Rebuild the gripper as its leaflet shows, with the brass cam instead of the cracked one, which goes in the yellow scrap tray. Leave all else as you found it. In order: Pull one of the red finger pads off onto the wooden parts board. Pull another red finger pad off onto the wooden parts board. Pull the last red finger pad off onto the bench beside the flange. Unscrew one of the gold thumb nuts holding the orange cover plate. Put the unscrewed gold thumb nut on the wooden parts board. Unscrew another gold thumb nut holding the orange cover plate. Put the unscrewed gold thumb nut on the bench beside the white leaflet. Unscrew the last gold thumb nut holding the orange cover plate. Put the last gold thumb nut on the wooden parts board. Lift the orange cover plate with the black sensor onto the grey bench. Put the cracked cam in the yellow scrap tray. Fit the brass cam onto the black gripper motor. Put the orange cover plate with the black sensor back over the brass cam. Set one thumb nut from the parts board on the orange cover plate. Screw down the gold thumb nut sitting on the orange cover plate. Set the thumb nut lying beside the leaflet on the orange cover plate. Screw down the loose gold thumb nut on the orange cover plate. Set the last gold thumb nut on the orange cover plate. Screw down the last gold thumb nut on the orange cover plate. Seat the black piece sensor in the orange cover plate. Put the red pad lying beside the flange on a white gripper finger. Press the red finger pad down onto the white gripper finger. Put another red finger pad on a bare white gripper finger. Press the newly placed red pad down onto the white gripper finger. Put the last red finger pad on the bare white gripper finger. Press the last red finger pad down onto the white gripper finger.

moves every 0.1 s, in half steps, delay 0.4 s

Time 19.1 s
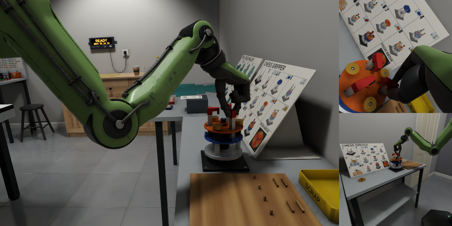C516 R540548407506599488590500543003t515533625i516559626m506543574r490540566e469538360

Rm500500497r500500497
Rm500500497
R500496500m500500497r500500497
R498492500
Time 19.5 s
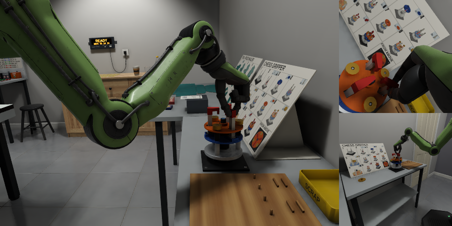C516 R541548407506599488590500543001t515535624i516557625m506544572r490540564e469538360

R500488502m500500497r500501497
R500486502
R498482500i504473486m500500497r500501498
R498486500
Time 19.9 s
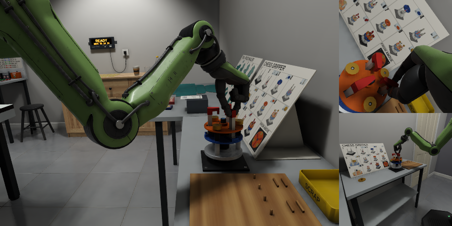C516 R540548407506599488590500543001t516535624i517557625m506544568r490540560e469537360

R500484500m500501497r500501498
R500478502
R500478500500502500500
hold
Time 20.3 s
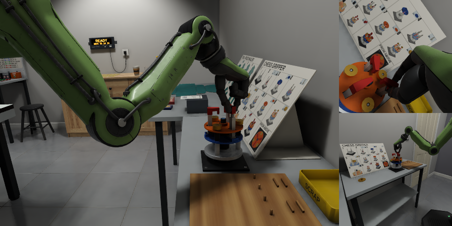C516 R540545407506599488590500543000t515535624i517557625m506544565r490542557e471537361

hold
hold
R486512475500508500500t504524490i504477489r500501500
R470524446500516500500t504521492i503480491
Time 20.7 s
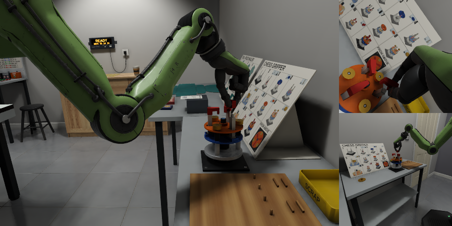C516 R540541407506599488591500542001t515535624i517557625m506545563r490542556e472536362

R457536427500524502500t504519493i503482492
R456548422502526502500t503517494i503484494
R463568435500518500500t502516494
R474584452t502515495i503485495
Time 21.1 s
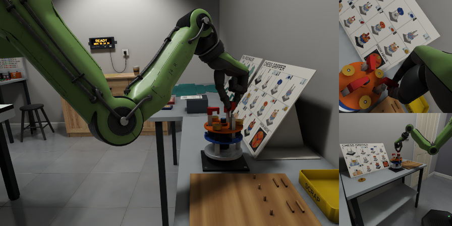C516 R538543404505599488592500539001t515535624i516558625m506545563r490543556e471536360

R484596471498496500500i502486494
R493602487498488500500t502513496i502486495
R498596498500486500500
R498582500500488500500i502487495
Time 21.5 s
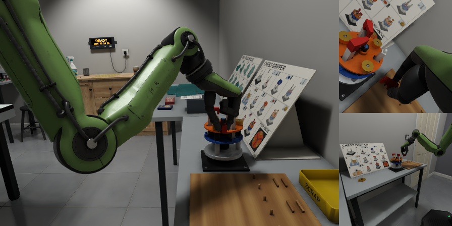C516 R530555389503599488597500525001t516535624i516558625m506545563r490543556e462541343

R498560500500492500500
R500540500500494500500
R500522502
R500514500
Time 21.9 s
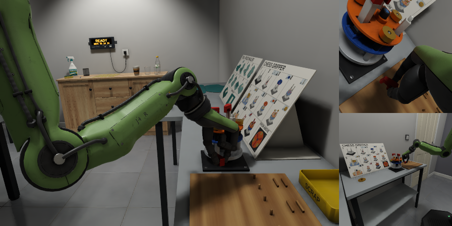C516 R529577387504599487594501533002t516535624i517558625m506545563r490543556e451543335

R500506500
hold
hold
Rt501510497i501490497
